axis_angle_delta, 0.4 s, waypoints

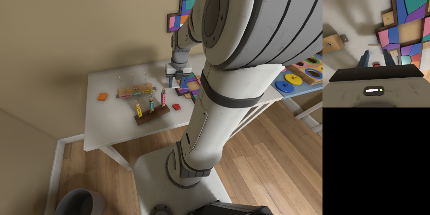R 412 -85 61, 0 1 -100, -23 -97 -1, 42. Camera -8 128 527, 54 -18 -82, -31 -95 0

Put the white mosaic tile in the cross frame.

position: -1.7 -9.6 -1.1; rotation: -0.05 -0.03 1.00 10.1; gripper: 3.5
